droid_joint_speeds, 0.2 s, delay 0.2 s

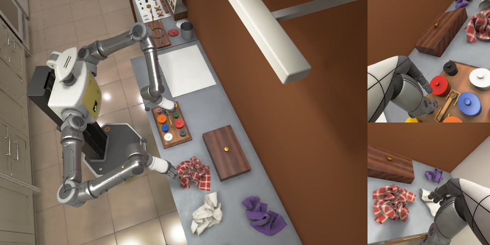R joints 47 93 -25 101 -102 78 -141, 577 -458 1116, 0 0 -100, 97 -26 0, 104, tips 9 -10 133, 25 112 135, 7 113 135, -11 113 131. L joints 112 32 -103 100 -109 57 -87, 582 -62 977, 0 -1 -100, -99 16 0, 6, tips 16 -34 134, 17 -67 135, 6 -47 80, -11 -44 71. Torso joints 691. Base. Camera 723 -833 2366, -3 46 -89, 100 1 -3

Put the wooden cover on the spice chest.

[0.00, 0.00, 0.00, 0.00, 0.00, 0.00, 0.00, 0.00, 0.000, 0.000, 0.000, 0.000, 0.000, 0.000, 0.000, 0.000, 0.000, 0.000, 0.000, 0.000, 0.00, 0.00, 0.00, 0.00, 0.00, 0.00, 0.00, 0.32, -0.022, 0.147, -0.014, 0.035, -0.129, -0.008, -0.010, -0.224, 0.213, 0.000, 0.000, 0.000, 0.000, 0.000, 0.000, 0.00]
